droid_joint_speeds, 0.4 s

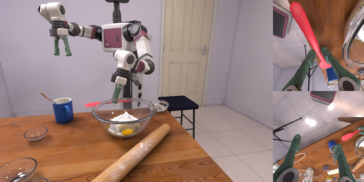R joints 89 -2 30 -163 113 -153, 540 40 288, 0 0 -100, 0 100 0, 100. L joints 19 33 98 45 -99 -29, 477 345 71, 23 -21 -95, 68 73 1, 18. Torso joints 739. Camera 1017 857 328, -79 -55 -28, -57 82 0

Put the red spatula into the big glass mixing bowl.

[0.00, 0.00, 0.00, 0.00, 0.00, 0.00, 0.00, 0.04, 0.44, 0.23, 0.27, -0.05, 0.51, 0.86, 0.000]
